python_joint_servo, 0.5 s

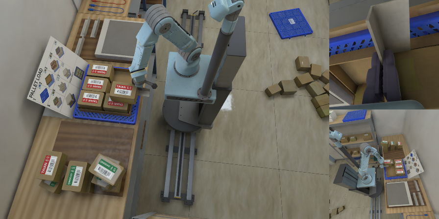R joints -42 25 -5 139 2 18 29, 325 204 144, 1 0 -100, 5 100 0, 2. Torso joints 592. Base. Camera 120 855 1391, 4 -39 -92, -99 -10 0
arm.servo_j([-0.737, 0.432, -0.093, 2.426, 0.035, 0.321, 0.508])
arm.gripper.move(0.002)
torso.move(0.592)
base.move(0.000, 0.000, 0.000)

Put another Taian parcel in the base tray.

arm.servo_j([-0.619, 0.403, -0.072, 2.504, 0.038, 0.261, 0.435])
arm.gripper.move(0.000)
